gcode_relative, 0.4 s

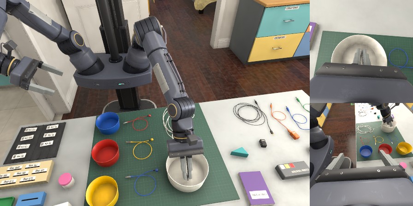R 491 -91 251, -10 82 -56, 99 13 1, 110. L 747 372 39, 62 7 -78, 12 -99 0, 6. Camera 1031 301 647, -72 -5 -69, -2 100 -5

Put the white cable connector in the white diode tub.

T1 G91 G1 X0.0 Y0.1 Z0.0
T2 G91 G1 X0.5 Y0.2 Z-5.9 A0.0 B0.4 C0.7 S21.3
